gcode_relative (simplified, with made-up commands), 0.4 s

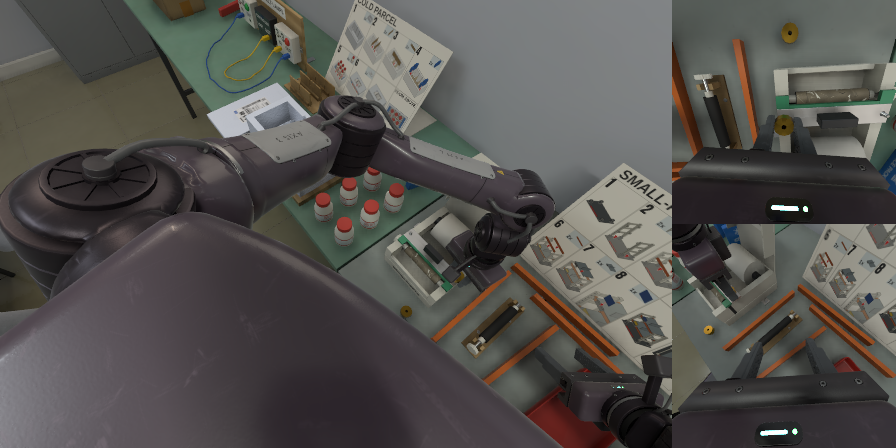R 417 -219 175, 49 42 -76, 64 -77 -1, 61. L 466 -8 99, 0 0 -100, 34 94 0, 25. Base. Camera 105 41 767, 36 33 -87, 67 -75 0

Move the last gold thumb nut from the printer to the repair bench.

T2 G91 G1 X0.3 Y0.5 Z13.1 A0.0 B0.0 C-1.4 S0.0
